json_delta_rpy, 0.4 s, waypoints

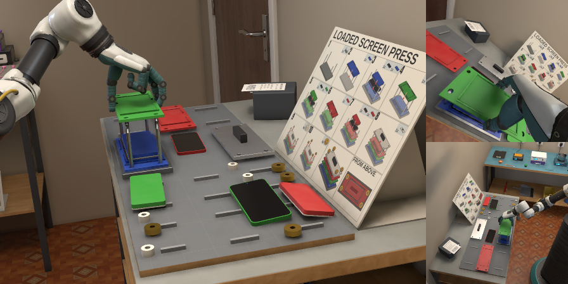R 422 -438 1000, 1 1 -100, 64 -77 0, 84, tips 15 -2 125, 24 97 126, 6 97 125, -10 43 56, -22 42 51. Base. Camera -636 -1174 1327, 84 44 -32, 44 -89 -7

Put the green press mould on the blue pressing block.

{"arm": {"position": {"x": 0.5, "y": 0.8, "z": -9.7}, "rotation": {"roll": 0.1, "pitch": 0.0, "yaw": 0.5}, "grip": 0.72, "thumb": {"thumb_x": 0.9, "thumb_y": 36.1, "thumb_z": -1.6}, "index": {"index_x": -1.0, "index_y": -17.1, "index_z": 1.8}, "middle": {"middle_x": -0.2, "middle_y": -19.3, "middle_z": -1.2}, "ring": {"ring_x": -0.2, "ring_y": 0.3, "ring_z": -0.3}, "little": {"little_x": 0.4, "little_y": 0.0, "little_z": 0.1}}, "base": {"forward": 0.1, "left": 0.1, "turn_left": 0.0}}
